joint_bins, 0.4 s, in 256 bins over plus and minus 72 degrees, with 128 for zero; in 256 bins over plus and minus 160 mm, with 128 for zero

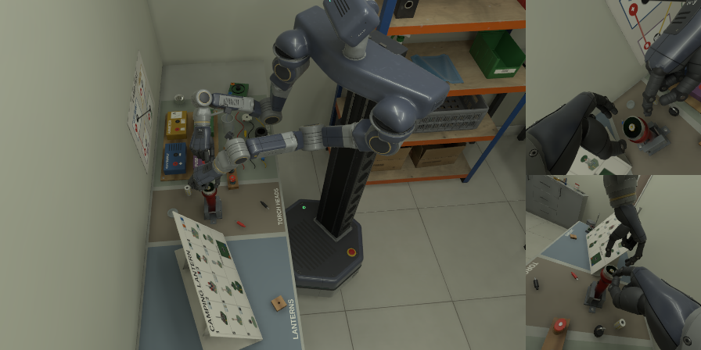R joints 74 20 -45 100 63 -96 -50, 417 -275 185, 2 26 -96, 75 63 19, 0, tips 33 78 95, 29 109 122, 6 40 64, -10 37 59, -22 37 55. L joints -74 55 60 74 -31 -67 -24, 502 -175 211, 3 -2 -100, -79 61 -4, 50, tips 15 -14 124, 24 -79 125, 6 -80 126, -10 -40 66, -21 -39 59. Torso joints 691. Base. Camera 871 578 1379, -38 -45 -81, -77 64 0

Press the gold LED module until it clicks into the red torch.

118 130 126 124 126 138 133 0 128 128 128 128 128 128 128 128 128 128 128 128 128 128 128 128 128 128 128 128 128 128 134 128 128 128 128 128 128 128 128 128 128 128 128 128 128 128 128 128 128 128
